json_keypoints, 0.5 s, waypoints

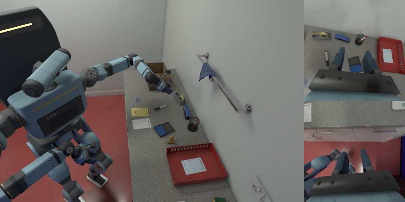R 454 -64 242, 35 50 -79, 82 -57 0, 34. L 527 589 369, 56 56 -61, 71 -71 0, 50. Camera 1023 -359 1179, -42 62 -66, 81 59 4
{"right": {"points": [412.2, -124.6, 336.3, 432.2, -48.6, 241.6, 476.4, -79.5, 241.6]}, "left": {"points": [460.5, 521.8, 442.5, 552.1, 564.2, 368.7, 502.7, 613.6, 368.9]}}

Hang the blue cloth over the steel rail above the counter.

{"done": true}
